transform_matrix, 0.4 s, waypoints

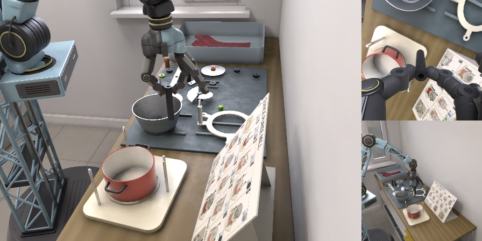R 530 -347 271, 2 0 -100, 100 -1 2, 13, tips 0 -21 175, 30 95 176, 0 15 178, -30 98 175. Base. Camera 494 -1171 711, 6 83 -56, 99 -12 -7
matrix: 0.008 1.000 0.021 0.530 1.000 -0.008 0.004 -0.347 0.004 0.021 -1.000 0.271; gripper: 0.013; thumb: 0.000 -0.021 0.175; index: 0.030 0.095 0.176; middle: 0.000 0.015 0.178; ring: -0.030 0.098 0.175
base: 0.000 0.000 0.000

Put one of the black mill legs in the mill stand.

matrix: 0.016 1.000 0.027 0.494 1.000 -0.016 -0.002 -0.497 -0.002 0.027 -1.000 0.266; gripper: 0.001; thumb: 0.000 -0.009 0.171; index: 0.030 0.096 0.176; middle: 0.000 -0.004 0.169; ring: -0.030 0.098 0.176
